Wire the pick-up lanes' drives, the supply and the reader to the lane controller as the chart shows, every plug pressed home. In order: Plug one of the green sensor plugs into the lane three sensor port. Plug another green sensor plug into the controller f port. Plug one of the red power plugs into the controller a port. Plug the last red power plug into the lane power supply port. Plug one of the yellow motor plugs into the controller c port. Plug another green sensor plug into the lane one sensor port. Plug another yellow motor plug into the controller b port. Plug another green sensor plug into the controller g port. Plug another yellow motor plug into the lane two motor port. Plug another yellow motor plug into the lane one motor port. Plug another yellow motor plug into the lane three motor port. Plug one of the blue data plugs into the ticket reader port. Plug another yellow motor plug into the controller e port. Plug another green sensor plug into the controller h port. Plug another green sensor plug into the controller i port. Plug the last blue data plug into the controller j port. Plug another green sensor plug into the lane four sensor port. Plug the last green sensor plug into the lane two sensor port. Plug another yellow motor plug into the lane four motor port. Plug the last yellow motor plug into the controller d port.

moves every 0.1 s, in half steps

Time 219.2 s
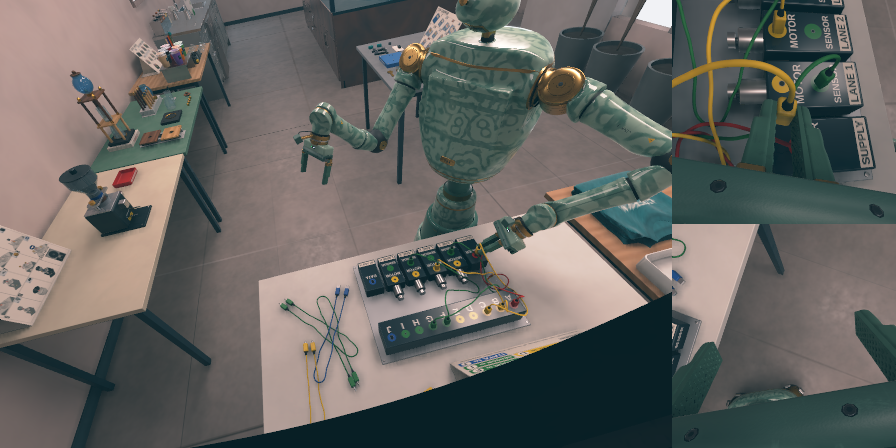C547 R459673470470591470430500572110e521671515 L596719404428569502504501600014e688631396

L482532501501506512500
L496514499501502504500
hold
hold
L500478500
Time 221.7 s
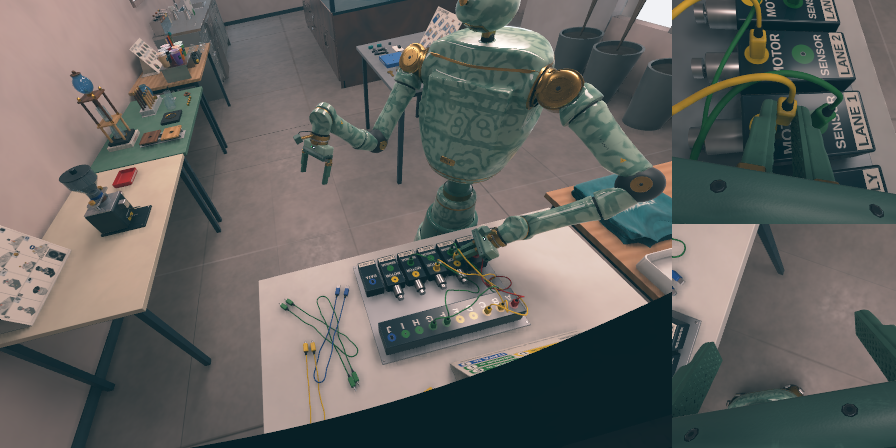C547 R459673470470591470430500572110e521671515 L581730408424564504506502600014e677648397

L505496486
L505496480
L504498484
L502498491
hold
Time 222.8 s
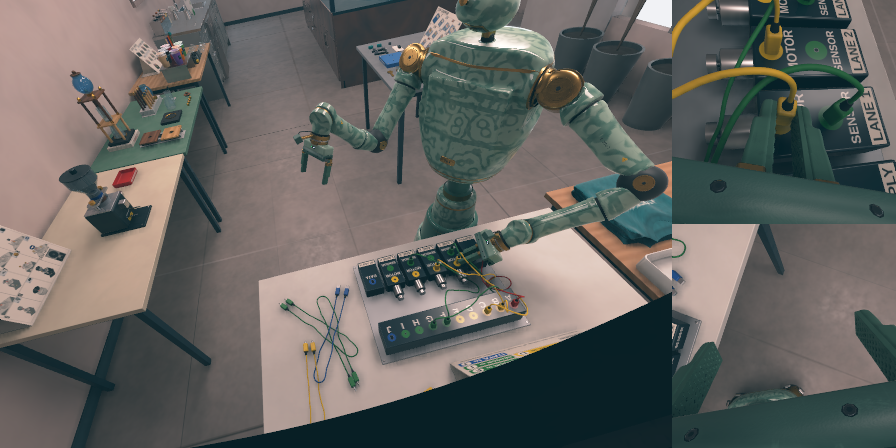C547 R459673470470590470430500572110e521671515 L582730404424564504506502600014e678648397

L500510500
L500512500
L500514500
L500514500
L500516500
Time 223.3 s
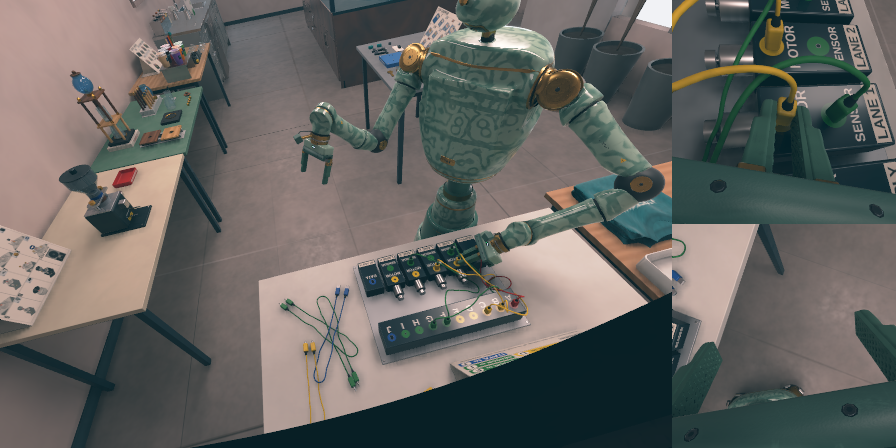C547 R459673470470590470430500572110e521671515 L582732404423564504506501600014e679650398

L500514500
L500514500
L500516500
L500500500500500500500
L500500500499500498500
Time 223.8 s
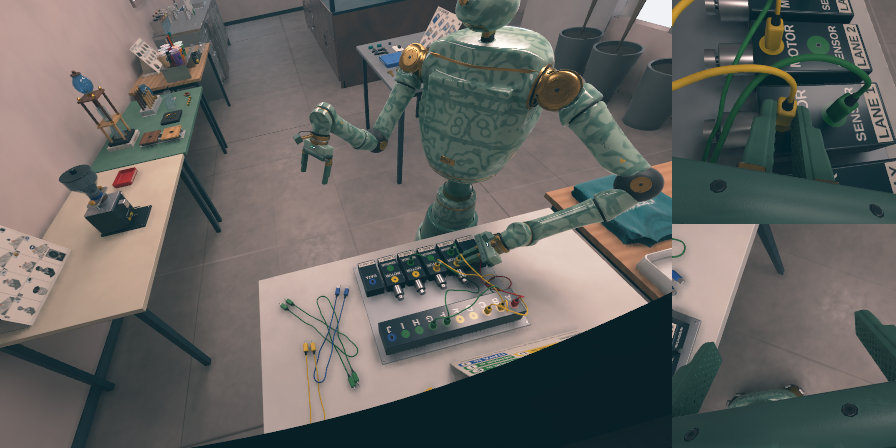C547 R459673470470591470430500572110e521671515 L582733404423564504507501600014e679650399

hold
hold
hold
hold
L500500500500498500515
L500500500500498500512
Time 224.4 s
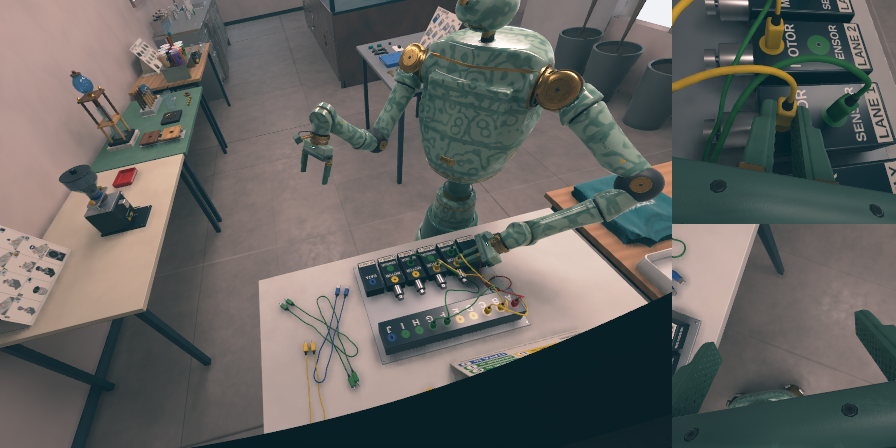C547 R459673470470591470430500572110e521671515 L582733404423564504506502600022e678650398

hold
L499500502
L504496501
L525474500
L539448498
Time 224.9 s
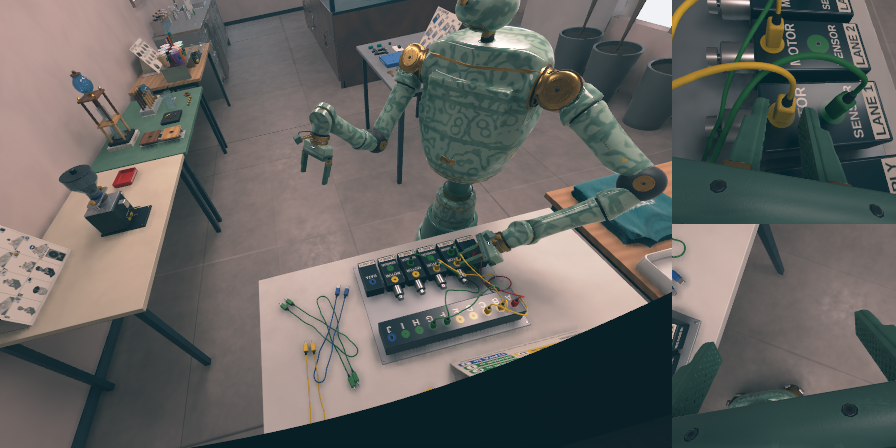C547 R459673469470591470430500572110e521671515 L585730404423564503506501600026e681647398

L535422499
L520404499
L508400498502502499500
L502402499
L500416500
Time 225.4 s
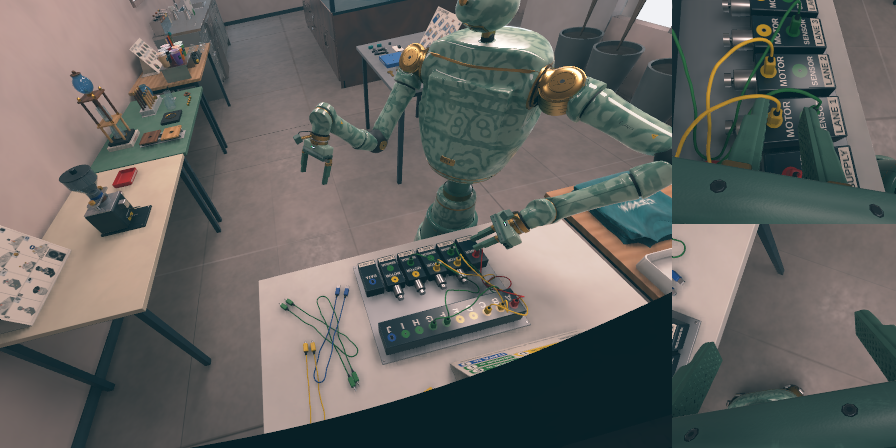C547 R459673470470591470430500572110e521671515 L590706404424564504506501600026e688626395

L498436501
L498466501
hold
L500498500
hold
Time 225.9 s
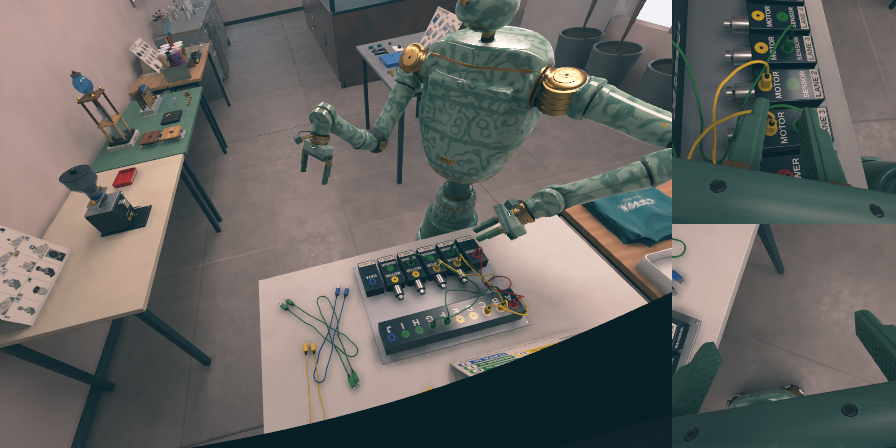C547 R459673470470591470430500572110e521671515 L590697404424564504506501600026e691621395

hold
hold
B500498503
B501494509
B502491516
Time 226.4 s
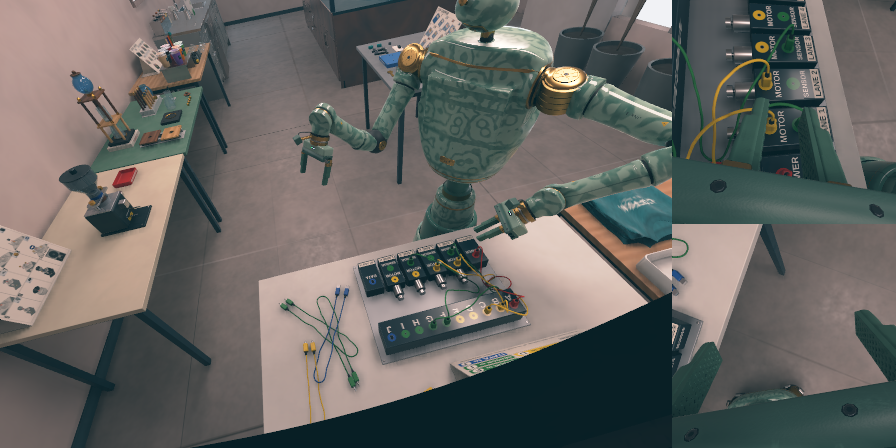C547 R458673468470590470429500570110e520671515 L591697405423564503504501600026e691621397

B503487521
B504484526
B505480533
B506476539
B507474544
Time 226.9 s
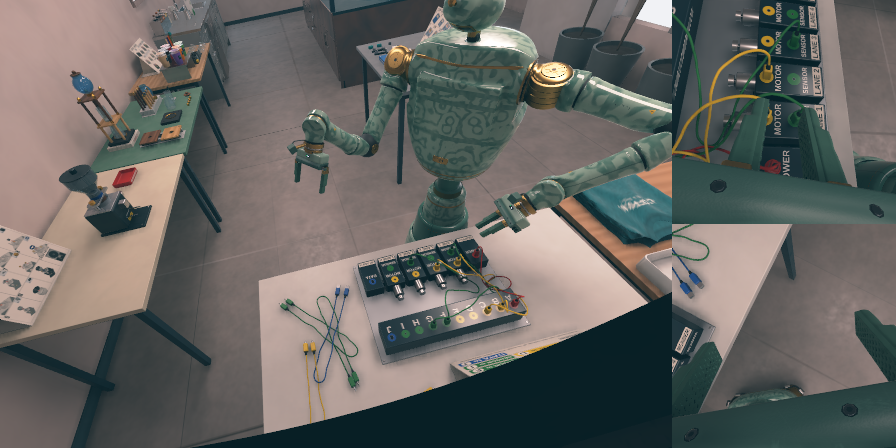C547 R455673455474590466421500561110e511671510 L594697409424564493492501600026e695621412

B507471548
L500500500 B508468553
B510465559
B510462562
B511459567
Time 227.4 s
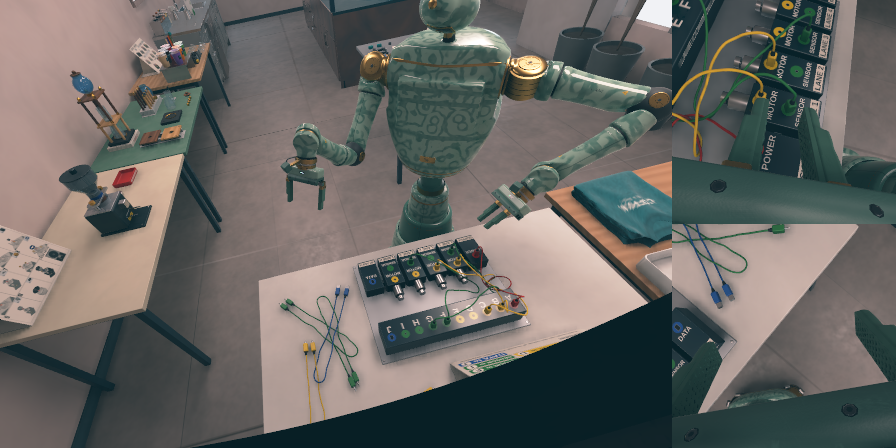C547 R453673431482591461409500542110e497671497 L599697417427564477470501595026e696621441

B512458570
B512456574
B513454576
B513454577
B514452581
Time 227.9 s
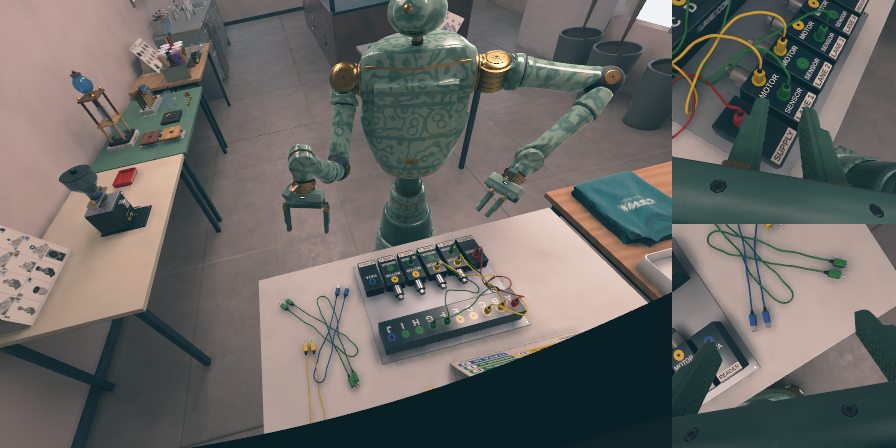C547 R459673400494591458401500514110e482671477 L603697429437564457444501583026e689621479

B514451582
B514450583
B514450582
B515450584
B515450585
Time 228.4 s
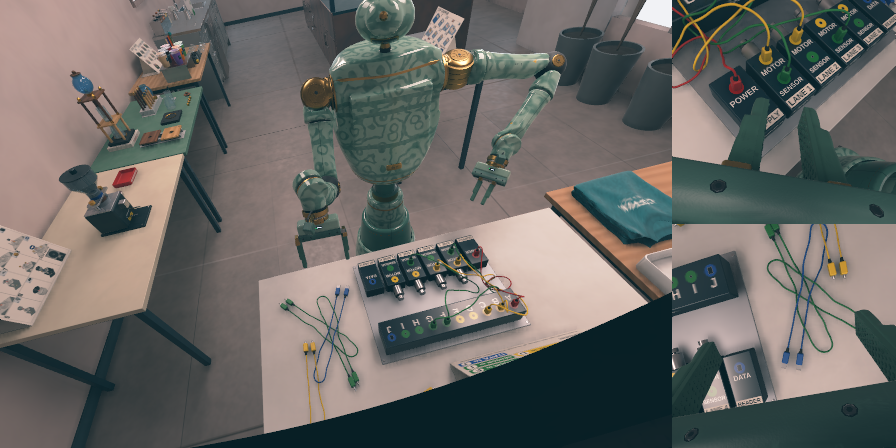C547 R475673370508590458402500482110e472671450 L602697442454564439420501561026e669621518

B514450583
B514452580
B514453579
B513453579
B512455575
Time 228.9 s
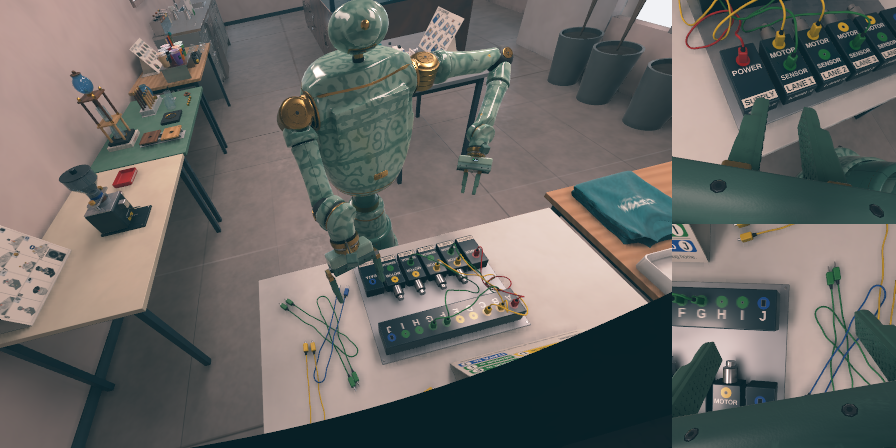C547 R499673347520591463412500453110e472671422 L598697455475564428406501534026e638621547

B512455574
B512458570
B511461565
B510462562
B509466557
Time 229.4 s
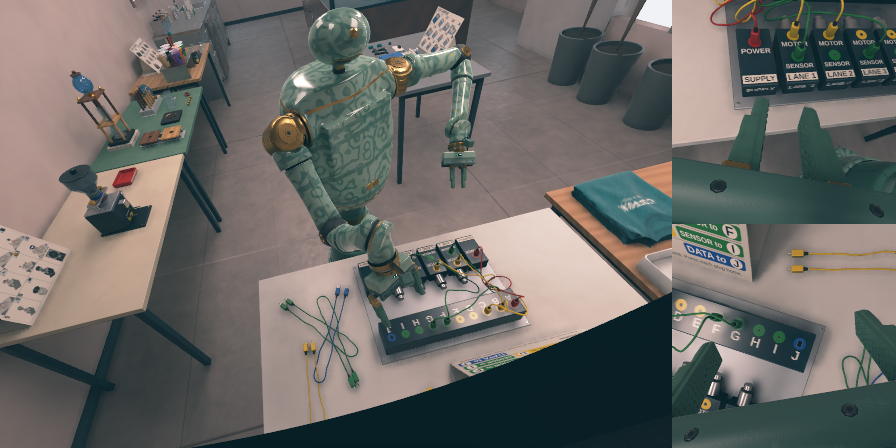C547 R524673334529591469427500432110e479671399 L592697464494564424400501508026e606621563

B508468554
B507471548
B507473543
B506477537
B505481532
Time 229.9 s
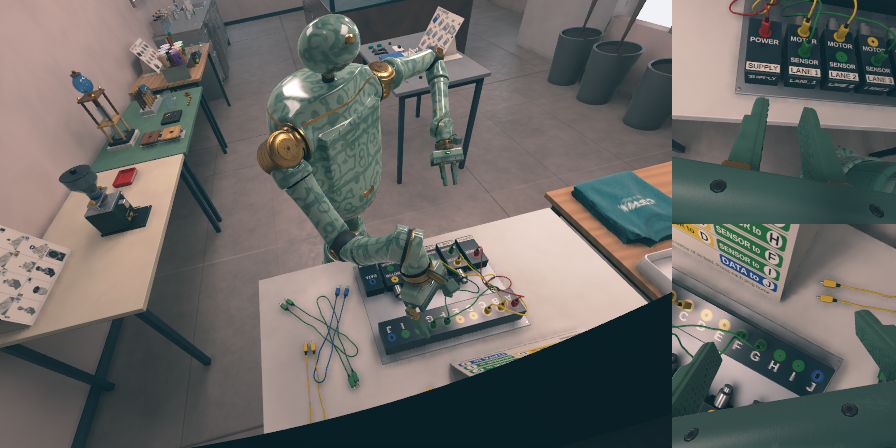C547 R542673329534591474440500420110e487671385 L587697468507564424400501491026e582621569

B504484527
B503487521
B502491514
B501495508
hold
